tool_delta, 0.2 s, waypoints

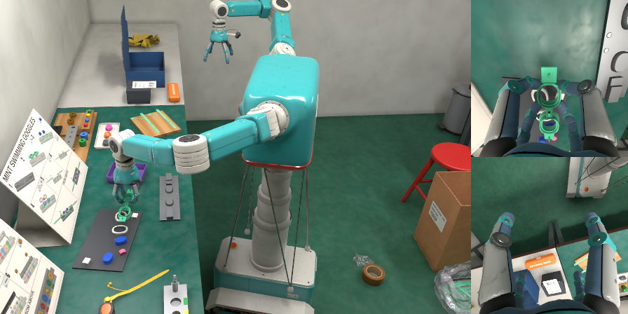R -47 789 2021, 1 100 0, -82 1 -58, 126, tips 0 -73 123, 72 0 123, 0 72 123, -72 0 123. L -320 980 1210, -1 100 -1, 69 2 72, 38, tips 0 25 123, 26 0 123, 0 -26 123, -25 0 123. Base. Camera 1043, 2 55 83, 100 -4 0

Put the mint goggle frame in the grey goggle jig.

R500500500 L497557499499500494485t500486494i481500491m500520491r519500491 B500500500
